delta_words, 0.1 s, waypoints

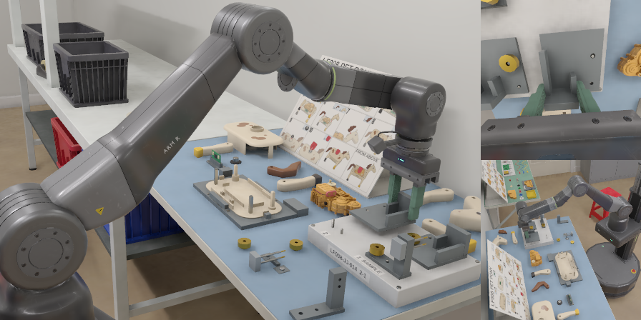R 343 473 999, 0 100 -1, -48 0 88, 47. Base. Camera 545, 1 36 93, 100 -3 0

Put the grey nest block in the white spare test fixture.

R right 1 down 9 cw 1 close 11 B500500500
